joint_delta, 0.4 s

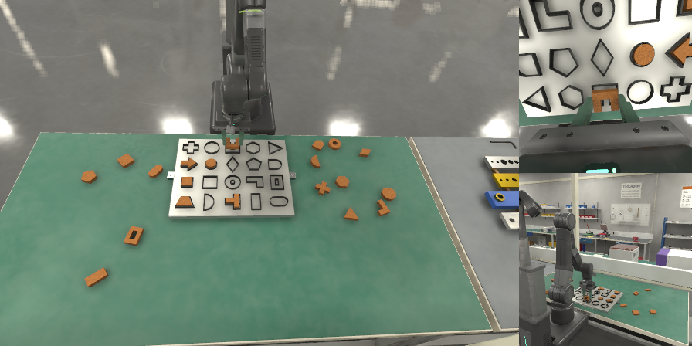R joints -6 15 131 0 34 7, 288 -42 58, 0 0 -100, 0 -100 0, 46. Torso joints 421. Base. Camera 1004 -47 853, -59 9 -80, 6 100 7

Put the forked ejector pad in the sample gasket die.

R503503499500498497490 B500500500
